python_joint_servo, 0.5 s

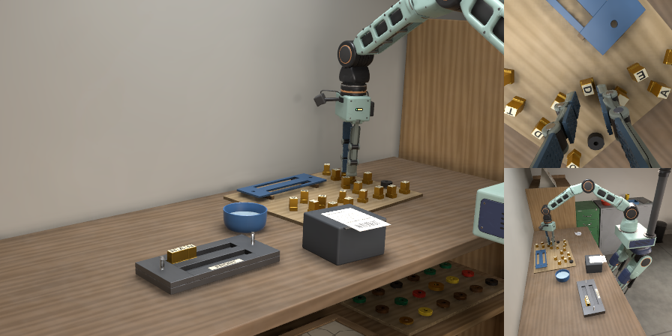R joints 18 56 12 67 -12 58 -67, 647 -131 866, 1 0 -100, 88 -48 1, 28. Torso joints 354. Base. Camera -522 1166 1298, 74 -62 -25, -64 -77 2
arm.servo_j([0.321, 0.975, 0.206, 1.172, -0.205, 1.007, -1.169])
arm.gripper.move(0.028)
torso.move(0.354)
base.move(0.000, 0.000, 0.000)

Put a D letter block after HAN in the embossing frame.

arm.servo_j([0.316, 1.010, 0.202, 1.163, -0.209, 0.983, -1.165])
arm.gripper.move(0.007)
